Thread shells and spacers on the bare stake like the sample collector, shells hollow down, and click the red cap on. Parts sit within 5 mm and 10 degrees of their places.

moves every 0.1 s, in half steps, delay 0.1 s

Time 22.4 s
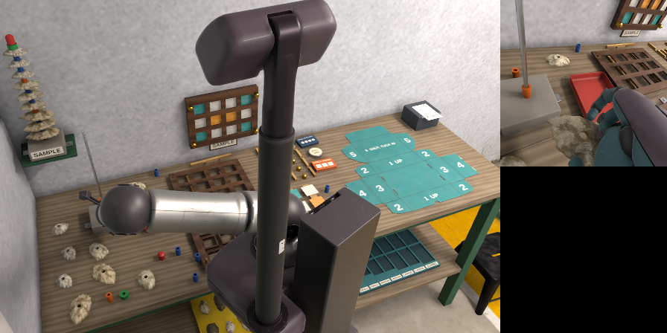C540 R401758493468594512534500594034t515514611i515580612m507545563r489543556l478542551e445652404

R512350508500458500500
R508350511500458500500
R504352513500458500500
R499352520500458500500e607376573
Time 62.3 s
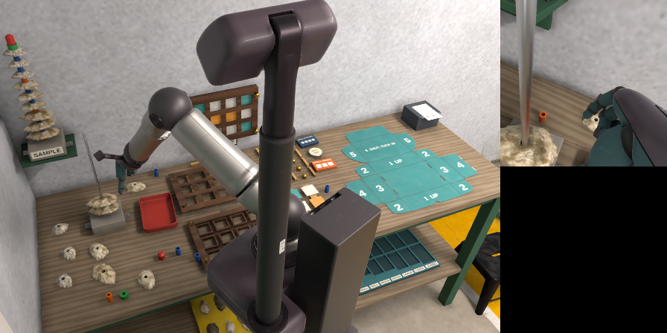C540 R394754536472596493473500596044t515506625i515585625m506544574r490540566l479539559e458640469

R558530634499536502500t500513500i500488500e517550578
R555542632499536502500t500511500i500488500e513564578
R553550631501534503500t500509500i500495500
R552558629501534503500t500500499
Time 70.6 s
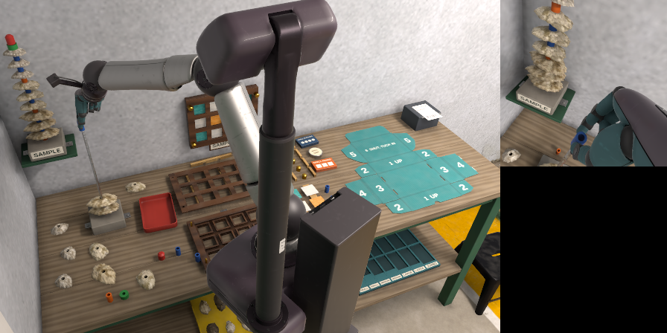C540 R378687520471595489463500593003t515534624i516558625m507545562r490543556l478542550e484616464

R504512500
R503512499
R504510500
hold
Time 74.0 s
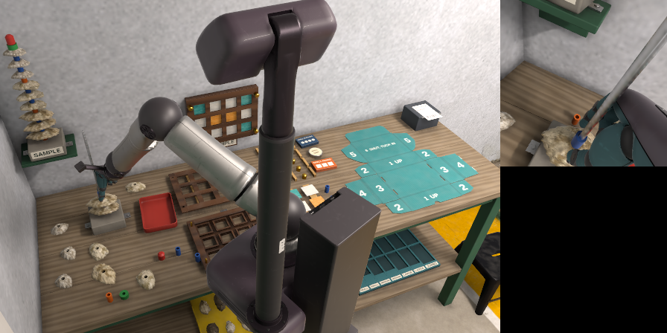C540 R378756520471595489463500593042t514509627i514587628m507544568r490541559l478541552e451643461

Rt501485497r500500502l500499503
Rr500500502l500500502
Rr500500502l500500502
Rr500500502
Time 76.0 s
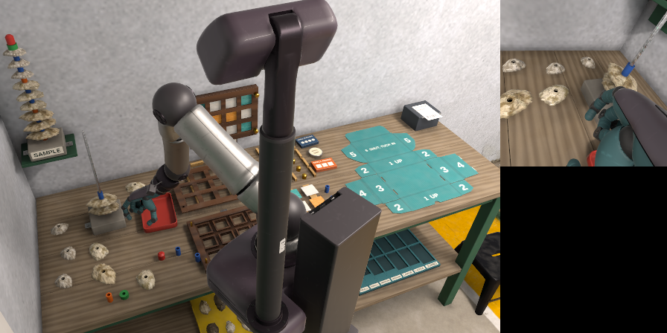C540 R414765492493595469402500521038t515511615i515583616m507543574r490541566l479539559e458640468

R463518399498410499500e455542473
R447516404498410499500
R434514413498410499500
R421514421498412499500
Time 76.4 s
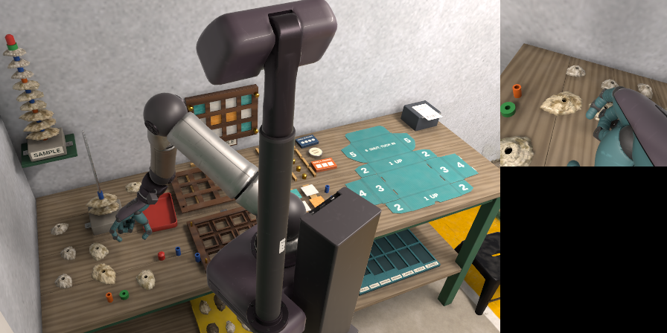C540 R409768476509595469404500474039t515510615i515584616m506543574r490541566l479539559e451646463

R416520431498412499500
R414530439498412499500
R421540452498418499500
R437550464498426499500
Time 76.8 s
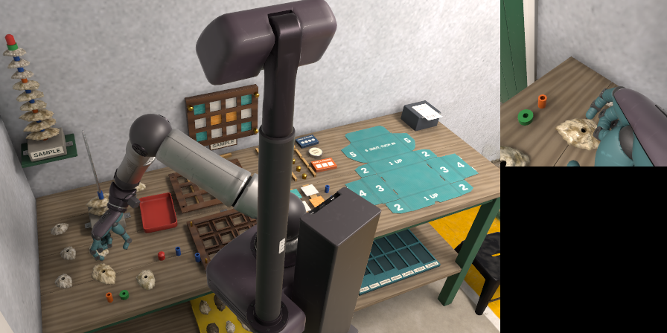C540 R396772466523594475426500433039t515510615i515584616m506543574r490541566l479539559e442660458

R458552477498442499500
R478548487500458500500
R489536495500476500500
hold
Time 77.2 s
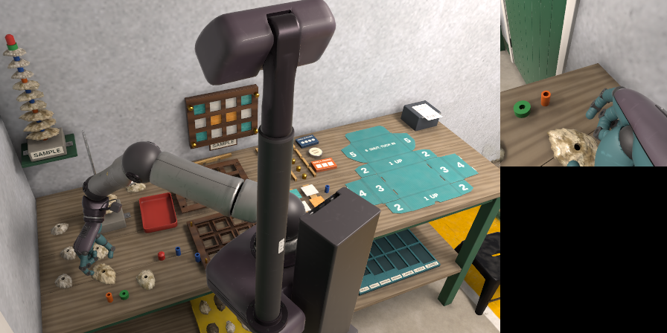C540 R389780463530594483450500413039t515510615i515584616m506543574r490541566l479539559e438676458

R500508500
hold
hold
R504518502503498499500
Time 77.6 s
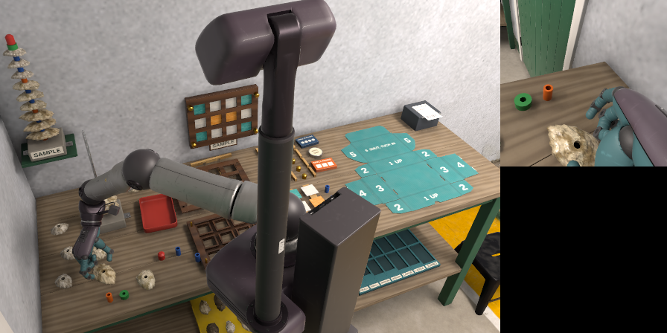C540 R389782463531594484453500412039t515510615i515584616m506543574r490541566l479539559e437678458

R503536504505496498500
R504542504
R504534502t500501498i500499499
R504522500t500504500i500496500m500500499r500500499
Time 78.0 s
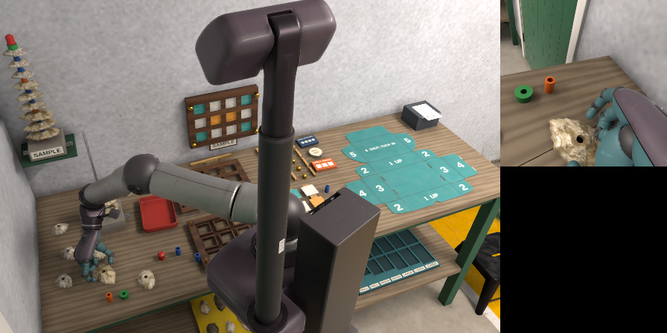C540 R389787463532594486455503411039t515510614i515584615m506543574r490541566l479539559e437682458

R504516500t500502497i500497496m499500500r500499500
R504512500t500502500i500498500
R503510499t500505499i500495499m500500498r500500498l500500498
R504508497t501504494i501497494m501500500r499500500l500500501
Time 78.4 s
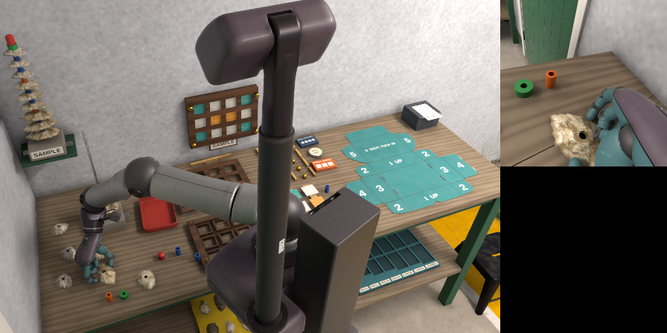C540 R389789463532594486455502411033t515513613i515580614m506543574r490540566l479539559e437684458

R505510498t500500497i500499496l500500501
Rt500503501i500497501l501500500
Rt499508503i500491503m500500497r500500497l501500497
Rt500512501i501488501
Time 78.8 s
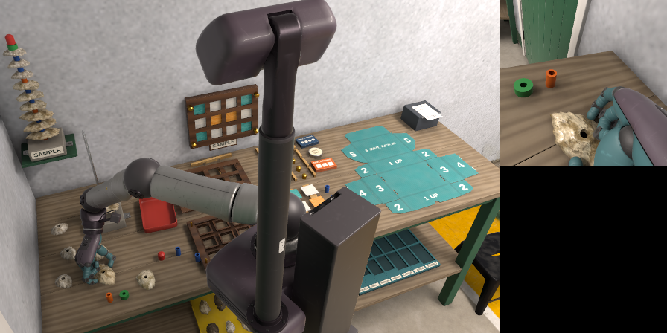C540 R389789463532594486455502411033t516513612i516579612m507543573r490540565l479539559e437684458

Rt499513499i501488499m500500497
R506508501t500514497i502488497m500500497r500500497l501500497
Rm500500497
Rm500500497r500500497
Rt499513497i501488497m500500497r500501497l500500498
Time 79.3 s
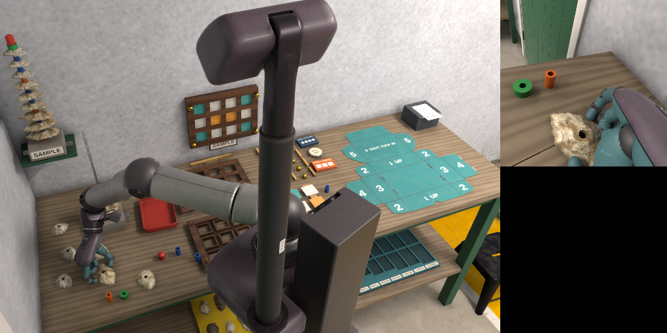C540 R389789463531594486455502411033t517514612i516580612m507543567r490540560l479539554e437684458

R506504501
R508486502497504501500m500500497r500501497l500501498
R507460504496510503500
R508424506496526503500
R508390511496540503500m500501498r500501499l500501499
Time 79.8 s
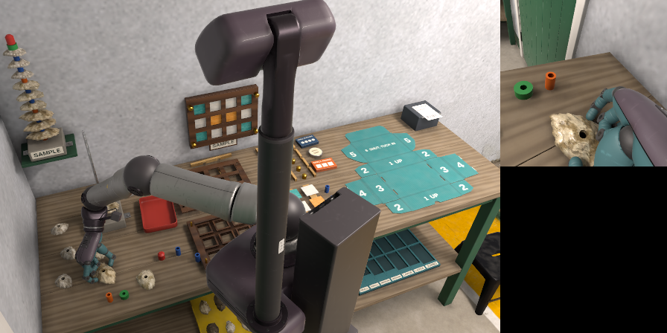C540 R389785464530594484451501413033t515514612i516580612m507543564r490540557l479540552e437679458

R508370515497554501500e531360500
R510362521500558500500e540356500
R510360525500562500500r500501499l500501499e548358493
R510360530500562500500
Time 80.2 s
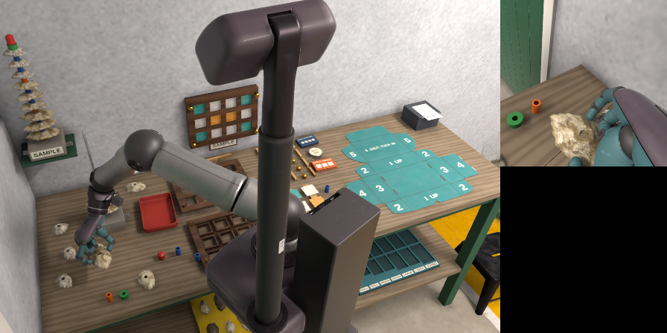C540 R390765466524594475428500431034t515514612i516580612m507544563r490541557l478541551e443657458

R510360534500562500500
R508362538500562500500
R506362541500562500500
R506364546500562500500
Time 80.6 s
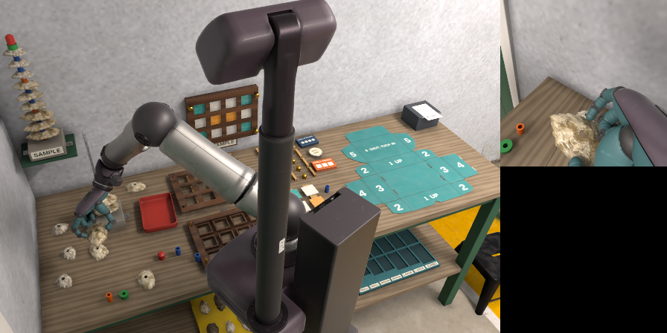C540 R390745471514594469409500458034t515514612i516580612m507544563r490542556l478542551e452639454

R504366551498562499500
R504368555498562499500
R499370560500562500500
R497372564500562500500
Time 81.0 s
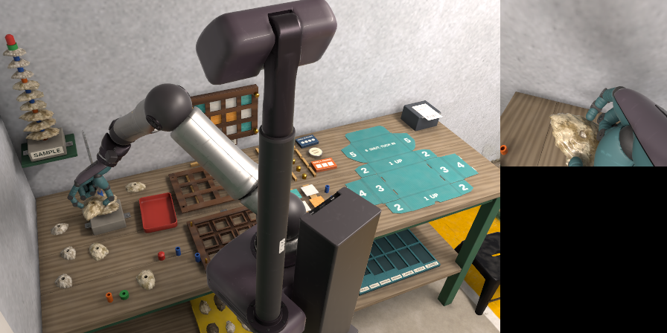C540 R390724479504594466400500490034t515514612i516580612m507544563r490542556l478542551e461626448

R496374567500562500500
R492378574500562500500
R489384580500564500500
R486390587502564501500
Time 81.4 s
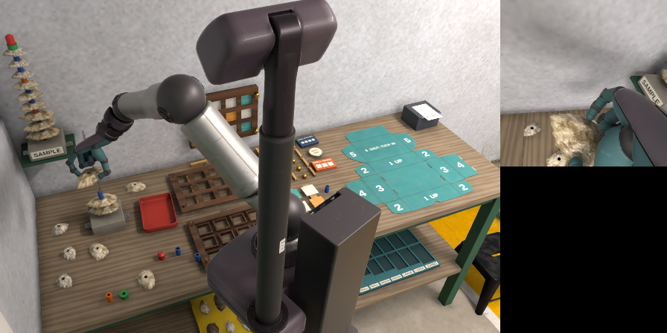C540 R388706490493594466403501523034t515514612i516580612m507544563r490542556l478542551e468619442

R482398594501564503500
R476408602501562503500
R472428609500562500500
R468452609500558500500
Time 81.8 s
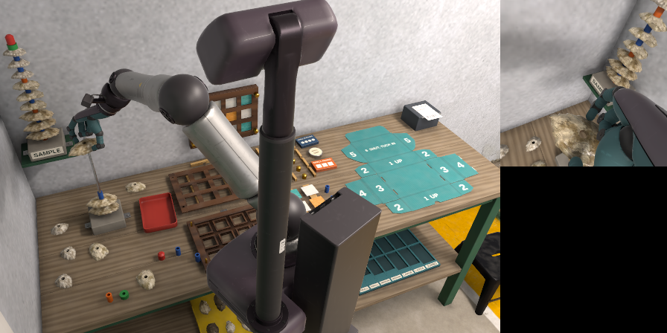C540 R384691506482594471416500554034t515514612i516580612m507544563r490542556l478542551e468618440

R470484597500550500500
R476512575502538501500
R485528548
R493534528
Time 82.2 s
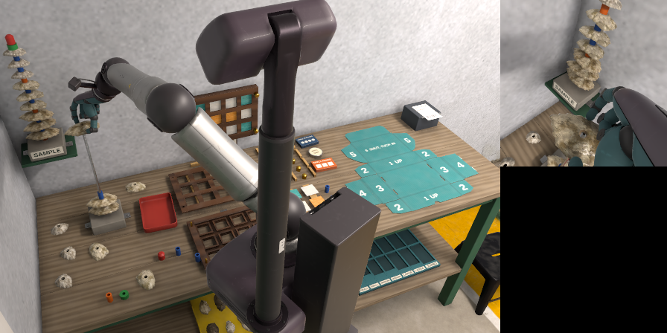C540 R379691519476594476430501572034t515514612i516580612m507544563r490542556l478542551e461625441

hold
R502514505
R504506502
hold
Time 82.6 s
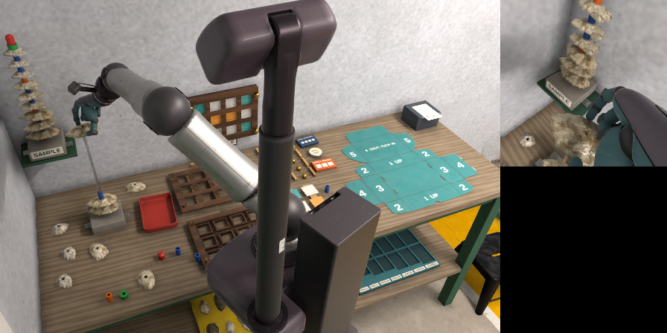C540 R379694521476594477431500573034t515514612i516580612m507544563r490542556l478542551e459626442

hold
R504498500
hold
R504498497
R502498496
R500500496
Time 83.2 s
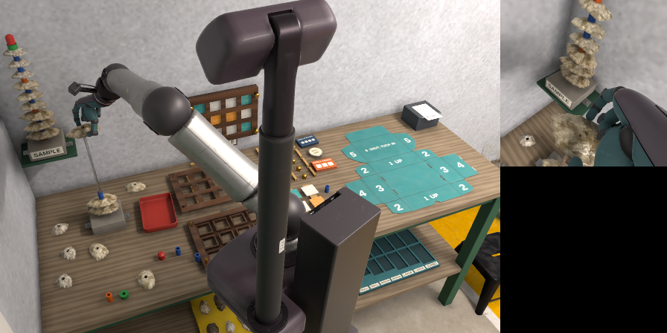C540 R379695520476594477431500573034t515514612i516580612m507544563r490542556l478542551e459626442

R501504498
R503506499
R503508499
R504508500
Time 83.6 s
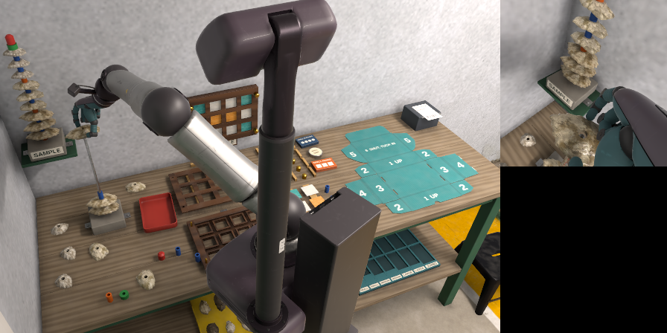C540 R378696520476594477431500573034t515514612i516580612m507544563r490542556l478542551e459626442

R504508500
R504506500
hold
hold
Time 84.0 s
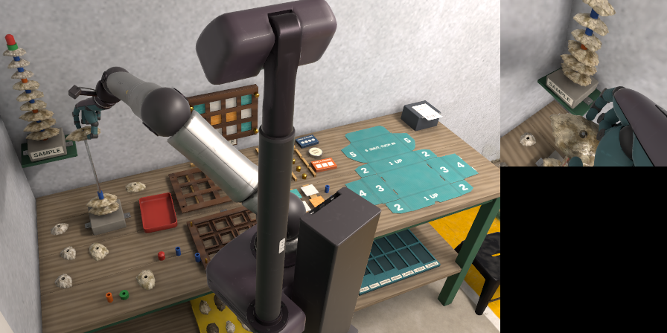C540 R378697520475594477431500573034t515514612i516580612m507544563r490542556l478542551e459627442

hold
R503540499e496508512
R503580499
R503618499
R503632499
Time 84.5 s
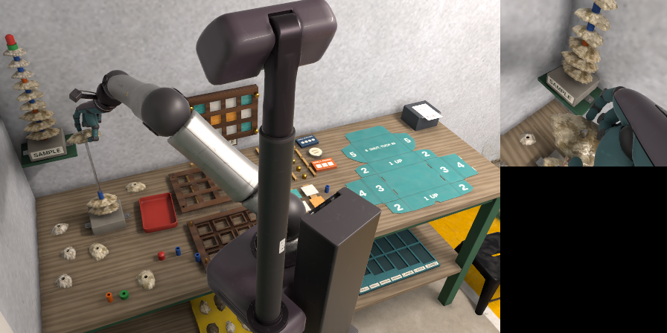C540 R378704520476594477431500573034t515514612i516580612m507544563r490542556l478542551e458629445

R504636500499502502500
R504638500
R504636500
R504636500
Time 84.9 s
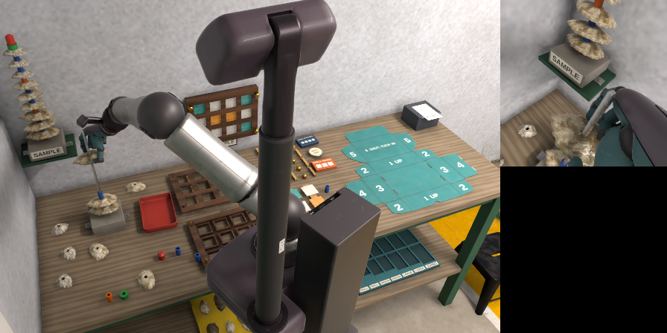C540 R378725520475594476432500573034t515514612i516580612m507544563r490542556l478542551e453635450

R504636500
R504634500
R504618500
R504594500
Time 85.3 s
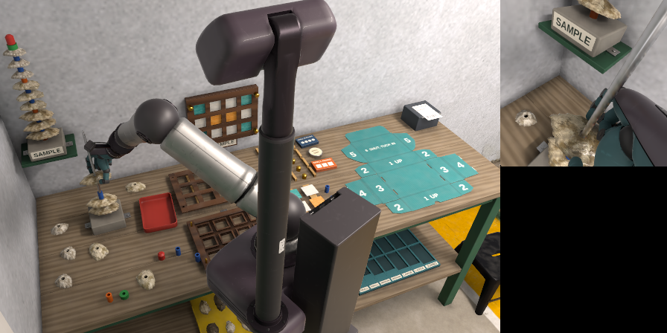C540 R378746520475594476432500573034t515514612i516580612m507544563r490542556l478542551e449644457

R504564500
R504540500
R503522499
hold
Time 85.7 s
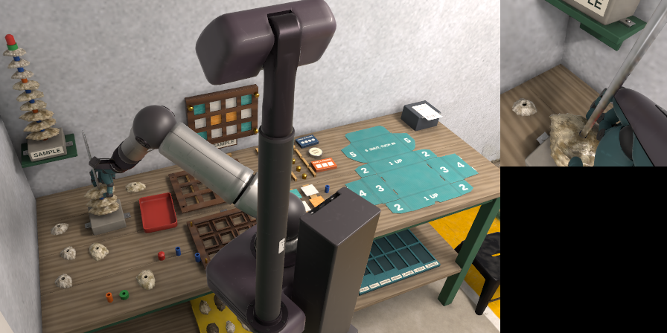C540 R378756520475594476432500573034t515514612i516580612m507544563r490542556l478542551e448649460

R503502499
hold
hold
Rt502512497m500501500r499501500
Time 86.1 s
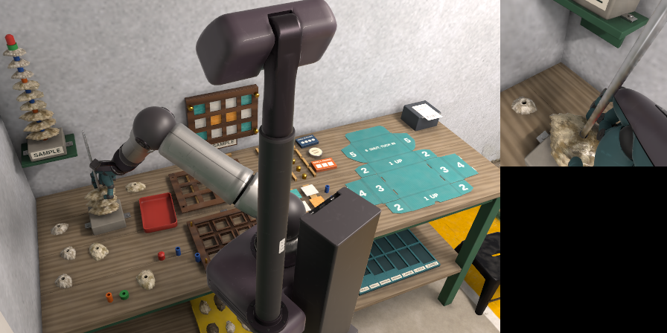C540 R378757520475594477432500573034t515514612i516580612m507544563r490542556l478542551e448649460

Rt502511500i500492502
Rt502502508i498507510m500500503r500500501l500500501
Rt500488512i499518512m500498507r500500503l500500502
Rt498475509i499525507m500500508r500497505l501499503
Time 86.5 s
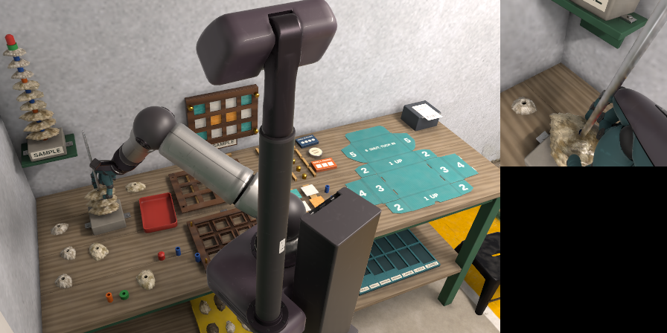C540 R378757520475594477432500573038t517513620i514588622m507544566r490542557l478542551e448649460

Rt499476504i501515503m500500506r500499505l501498507
Rm499500505l500498504
Rt500495500i501502500r500500502
Rt499498499r500500502l500500502
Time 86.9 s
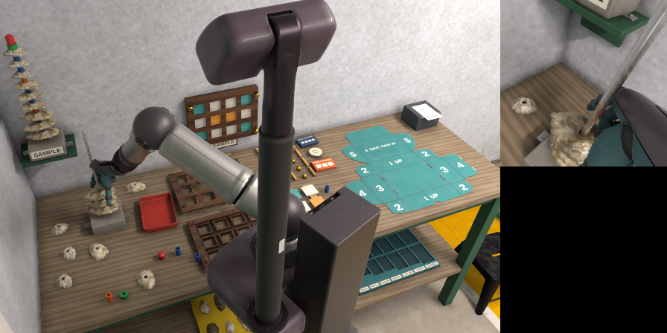C540 R378757520475594476432500573069t516489623i515603625m506544573r490541562l478540557e448649460

Rm500500501r500500502
R505496503r500500502
R518488513r500500502l501500501
R536476527500502500500
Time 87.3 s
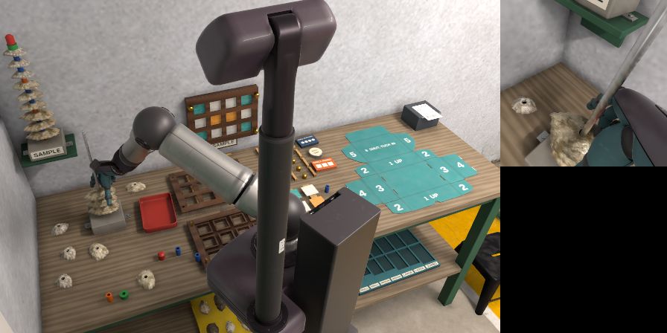C540 R379757520475594476432500573072t515488623i515606624m506544574r490541565l478540559e448649461

R564458541501506498500
R586440543501510498500t500509502i500495502r500499501
R601426517501512498500t500515502i500489502
R601422477500512500500i500486501
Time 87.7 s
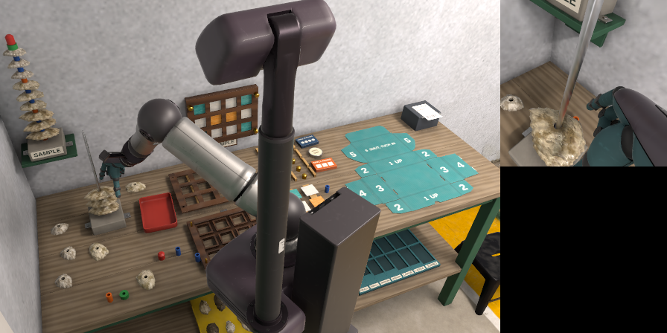C540 R389750526475594478435500576062t515495624i515600625m506544574r490540566l479540559e453642461

R585438424500512500500i500488500
R564460385500514500500i500490500
R544486359501514498500t500502498i500488500
R529506347501514498500t500507499i500488500e504462384
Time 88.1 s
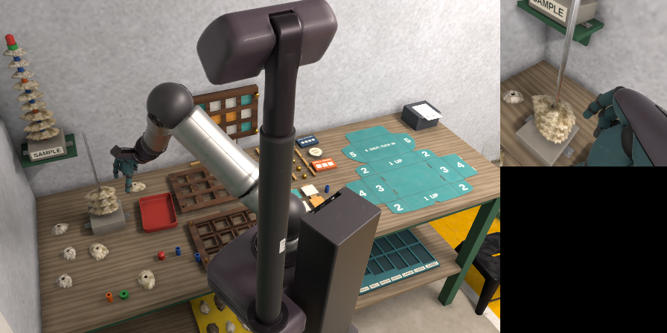C540 R400742513472594480441499580045t515504625i515585626m506544574r490540566l479540559e460628451

R519522344499514497500t500509500i500489500e485488365
R513532343499514497500t500510500i500489500
R509540348501514498500t500510500i500495500
R506546349501514498500t500509500i500495500
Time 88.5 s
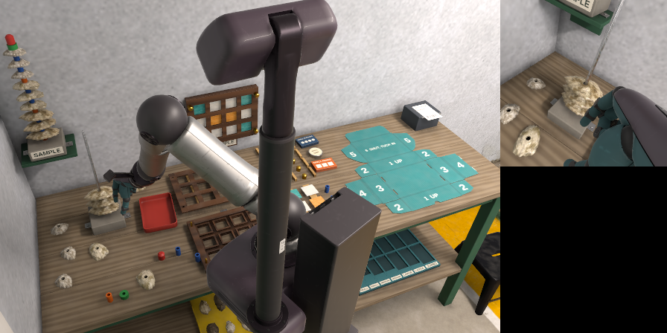C540 R402746489472594482447500585027t515515625i515572626m506544574r490540566l479540559e457627429

R502552352501514498500t500509500
R499556354501514498500t500502499i500492499
R500564357501514498500t500503500i500498500
R498570360500514500500t500505499i500495499
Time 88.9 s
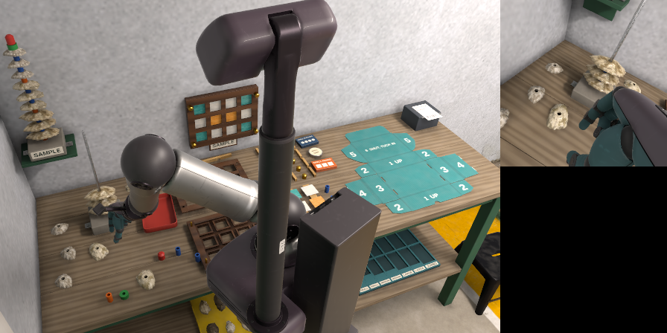C540 R402754467472595485453500588018t515522624i515566625m506544574r490540566l479540559e455636404

R497578367500514500500t501512498i501491498m500500497r500500497l500500498
R496584377500514500500t500501500i500502500m501500500r500501500l500499501
R496582400500512500500i499505501m500500501r500500501
R498574423t499495501
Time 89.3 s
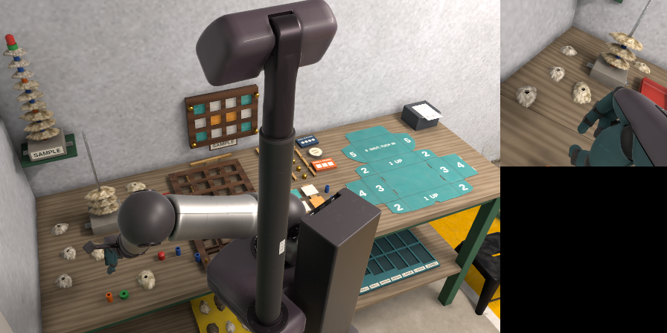C540 R401767447471595487460500592013t515527624i516566625m507544574r490540566l479539559e457650383

R502562452500506500500
R501548471
R502532487
hold
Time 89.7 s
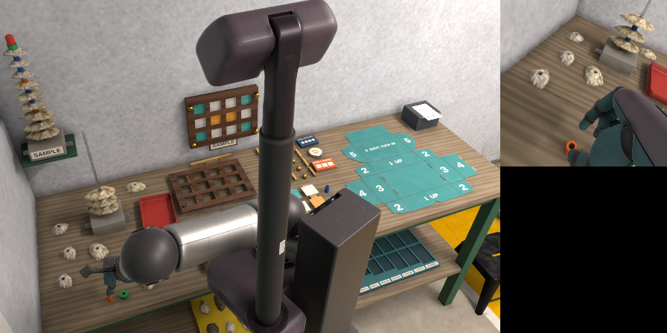C540 R400775441471595488462500593016t515525624i515568626m506544574r490540566l479539560e458659376

hold
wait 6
R501498503
hold
hold
